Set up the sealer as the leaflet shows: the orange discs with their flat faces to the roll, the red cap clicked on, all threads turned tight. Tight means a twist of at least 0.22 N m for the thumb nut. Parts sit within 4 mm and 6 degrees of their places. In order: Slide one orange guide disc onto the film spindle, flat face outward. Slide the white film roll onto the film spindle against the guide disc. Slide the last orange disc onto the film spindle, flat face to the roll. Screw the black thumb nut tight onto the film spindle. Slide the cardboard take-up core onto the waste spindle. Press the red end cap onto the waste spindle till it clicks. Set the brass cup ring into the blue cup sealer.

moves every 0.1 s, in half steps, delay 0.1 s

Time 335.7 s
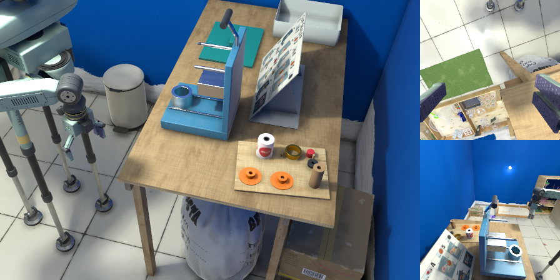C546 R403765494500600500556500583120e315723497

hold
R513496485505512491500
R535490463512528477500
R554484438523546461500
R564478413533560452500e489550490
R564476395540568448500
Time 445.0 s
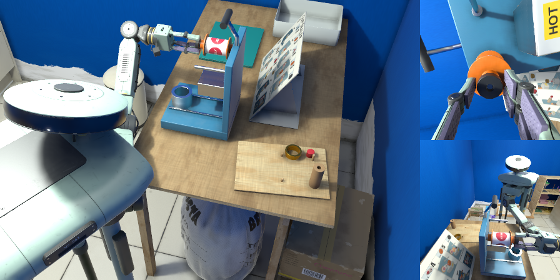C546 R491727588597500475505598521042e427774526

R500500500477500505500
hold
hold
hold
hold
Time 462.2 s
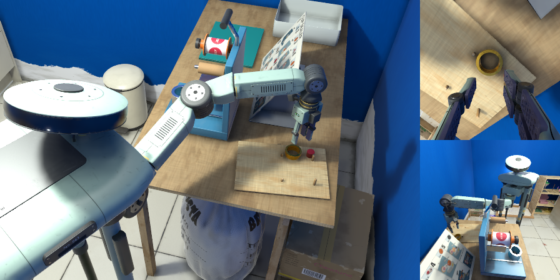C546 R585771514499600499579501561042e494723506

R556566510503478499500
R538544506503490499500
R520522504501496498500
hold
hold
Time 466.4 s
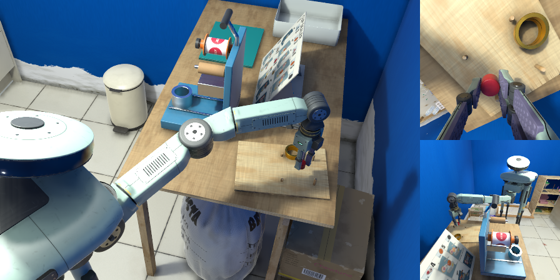C546 R580775487500600500570500571026e495729470

B474492500
B489496500
hold
hold
hold
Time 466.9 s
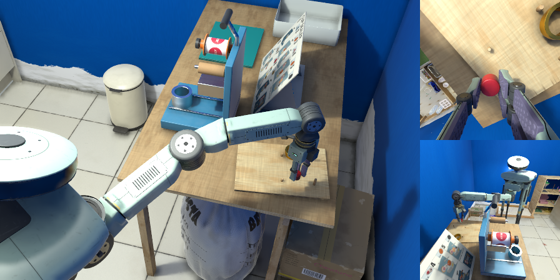C546 R576775479500600500570500571026e489729459

hold
hold
hold
hold
hold
R470488514501500498500
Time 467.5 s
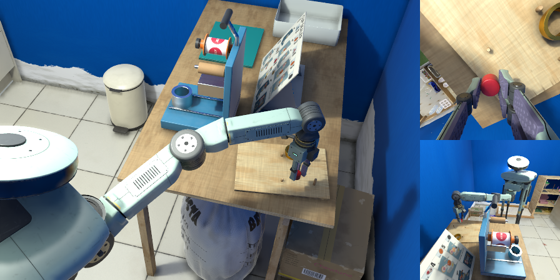C546 R576775479500600500570500571026e489729459

R438476530499502496500
R409464546495508484500
R397460553492516472500
R389458557491524461500e314514599
R388454554492530453500e309542583
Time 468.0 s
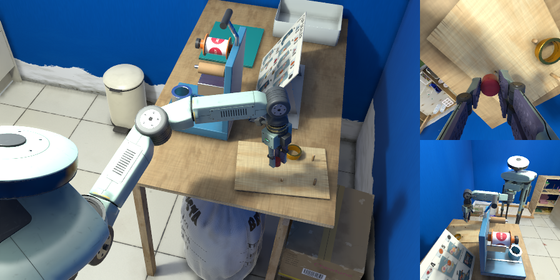C546 R556768488515599498575490565026e463723476

R389452558496532448500
R390452559498532447500e317556533
R390452559503532446500e331568515
R394452560505530445500
R395452563508528444500
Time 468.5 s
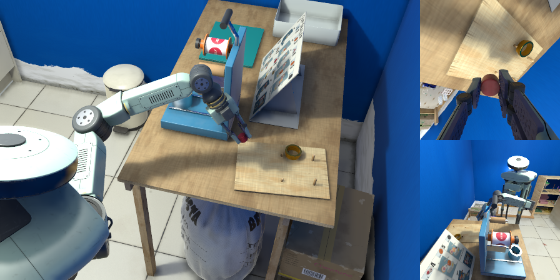C546 R527755503557581487577452542026e415736490

R397452563510526444500
R401452567513522446500
R401452571516520444500
R404452576517516442500
R409452580517514442500
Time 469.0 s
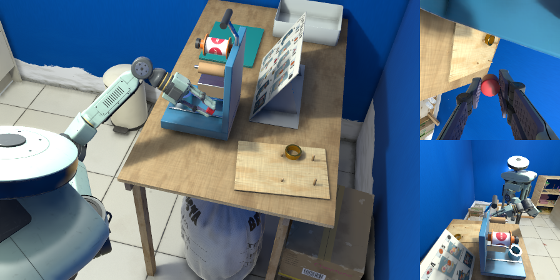C546 R499742521587544479548415519026e390762486

R419450587518510445500
R431450597520508445500
R455458601516504457500
R482468595510502470500
R503478575506500483500
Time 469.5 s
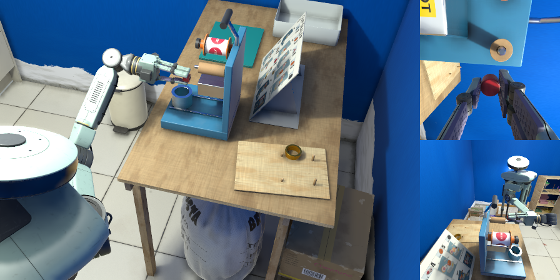C546 R481729546597505475506400502026e395772486

R515488551502498492500
R514492528
hold
hold
hold
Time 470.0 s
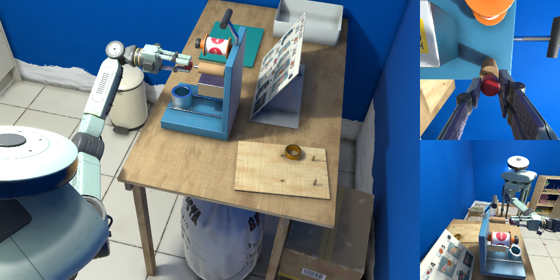C546 R483727555597500476500400500026e405764490

hold
hold
hold
R502500501
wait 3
R500500500
R504502499
R509502499
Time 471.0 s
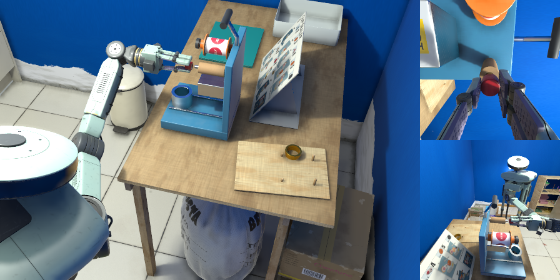C546 R483727555597500476500400500026e405764490

R511502497
R512500495
R509500497
R509500497
R511500497
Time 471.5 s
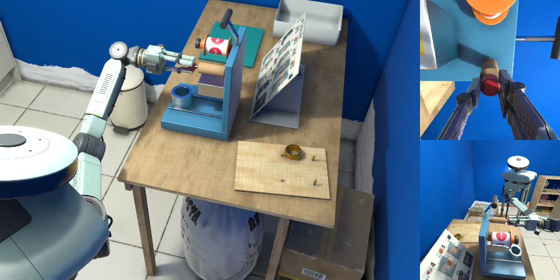C546 R486727555597500476500400500026e405765490

R513500498
R511500497
R509500497
hold
hold
